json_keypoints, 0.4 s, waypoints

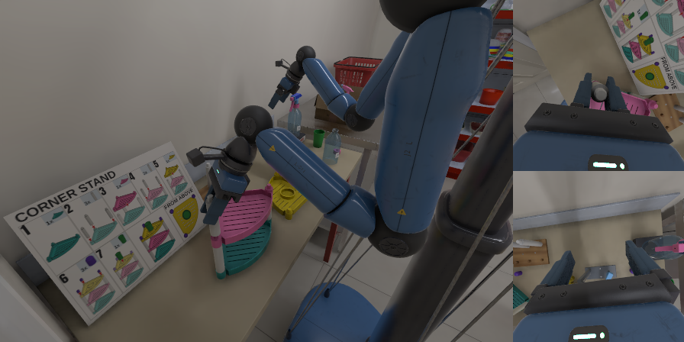R 581 -347 1125, 50 3 -86, 5 -100 0, 94. L 372 325 1082, 28 39 -88, 80 -59 0, 26. Base. Camera 55 606 1460, 47 -70 -54, -83 -56 0
{"right": {"points": [520.9, -350.1, 1228.9, 578.3, -289.9, 1125.3, 584.1, -403.7, 1125.1]}, "left": {"points": [337.8, 278.0, 1186.7, 390.7, 310.9, 1081.5, 353.3, 338.5, 1081.6]}, "base": [0.0, 0.0, 0.000]}

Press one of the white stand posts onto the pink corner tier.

{"right": {"points": [521.4, -350.0, 1228.7, 578.7, -289.9, 1125.0, 584.6, -403.7, 1124.9]}, "left": {"points": [338.1, 278.4, 1169.5, 387.0, 314.1, 1064.2, 357.6, 335.8, 1064.3]}, "base": [0.1, 0.1, 0.000]}
